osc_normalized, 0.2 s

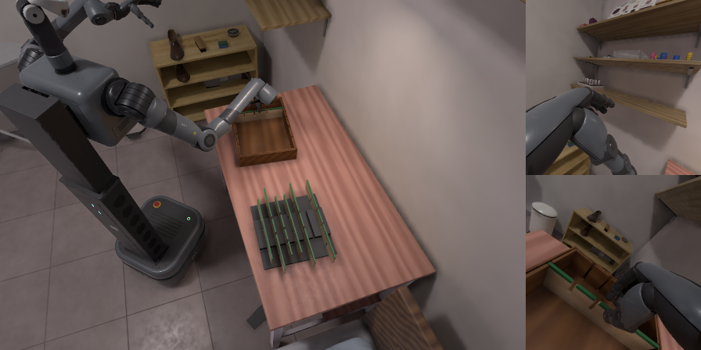R 606 -391 91, 7 7 -100, 79 61 9, 13, tips 17 32 123, 25 62 125, 6 61 124, -13 41 65. L 556 65 498, 40 -74 -54, -90 -21 -38, 96, tips 17 13 122, 29 -106 123, 6 -107 125, -18 -107 121. Base. Camera -440 -927 1187, 51 26 -82, 43 -90 -2

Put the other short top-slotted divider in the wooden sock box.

[-0.102, -0.068, 0.112, -0.001, -0.001, -0.065, 0.72, 0.000, 0.000, 0.000, 0.000, 0.000, 0.000, 0.000, 0.000, 0.000, 0.000, 0.000, 0.000, 0.000, 0.000, 0.000, 0.000, 0.000, 0.000, -1.00, 0.000, 0.000, 0.000, 0.000, 0.000, 0.000, 0.000, 0.000, 0.000, 0.000, 0.000, 0.000, 0.000, 0.000, 0.000]
